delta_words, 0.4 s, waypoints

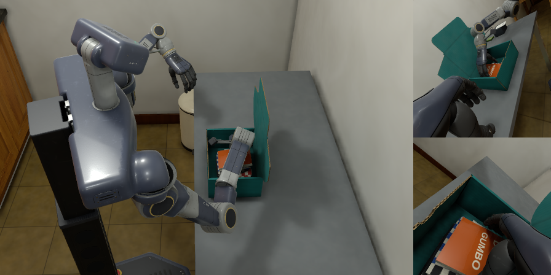R 101 1193 1140, 0 100 0, -2 0 100, 96, tips 15 -17 121, 21 111 121, 4 111 123, -12 111 119, -28 108 99. L -106 1043 1392, 15 98 -15, -69 21 69, 47, tips 15 -16 125, 21 -77 126, 4 -78 125, -13 -78 122, -28 -80 109. Base. Camera 2044, 0 69 72, 100 0 0

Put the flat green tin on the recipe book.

R left 1 up 25 near 2t500499500i500501500m500500500r500500500l500500500 L right 0 close 1t499500500i500500500m500500500r500500500l500500500 B500500500
